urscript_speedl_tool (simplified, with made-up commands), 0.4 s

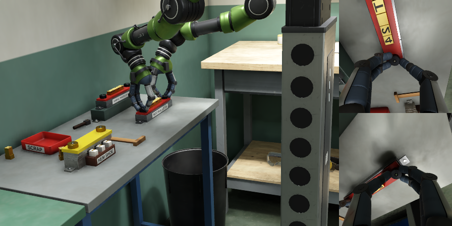R -51 470 1751, 2 100 0, 84 -2 54, 16, tips 0 -17 144, 12 16 146, -12 16 146. L -123 467 1592, 0 100 1, 72 1 -69, 15, tips 0 17 144, 12 -15 146, -12 -17 146. Base. Camera 519, -2 30 95, 100 6 0

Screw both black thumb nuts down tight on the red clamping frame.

right: speedl(in_tool([0.002, 0.000, -0.002, 0.00, 0.00, 0.35]), a=5)
right: rq_move(249)
right: set_thumb([0.000, -0.037, 0.013])
right: set_index([0.000, 0.033, 0.012])
right: set_middle([0.000, 0.029, 0.010])
left: speedl(in_tool([0.001, 0.001, -0.003, 0.00, 0.01, 0.32]), a=5)
left: rq_move(250)
left: set_thumb([0.000, 0.037, 0.014])
left: set_index([0.000, -0.035, 0.012])
left: set_middle([0.000, -0.032, 0.010])
set_base([0.000, 0.000, 0.000])
